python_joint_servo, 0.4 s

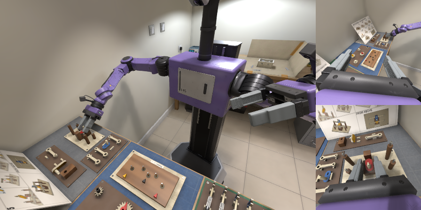R joints 74 82 94 113 37 33 37, 606 -348 48, 83 17 -53, 19 -98 -1, 33. L joints 142 113 82 136 105 72 -52, 380 276 326, 65 -69 -32, -76 -57 -29, 94. Torso joints 649. Base. Camera 705 318 537, -57 -59 -57, -68 73 -7
right.servo_j([1.297, 1.433, 1.636, 1.973, 0.651, 0.583, 0.645])
right.gripper.move(0.033)
left.servo_j([2.471, 1.973, 1.425, 2.372, 1.837, 1.259, -0.904])
left.gripper.move(0.094)
torso.move(0.649)
base.move(0.000, 0.000, 0.000)

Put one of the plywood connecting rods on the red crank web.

right.servo_j([1.351, 1.442, 1.653, 1.981, 0.740, 0.638, 0.550])
left.servo_j([2.471, 1.974, 1.425, 2.373, 1.837, 1.259, -0.905])
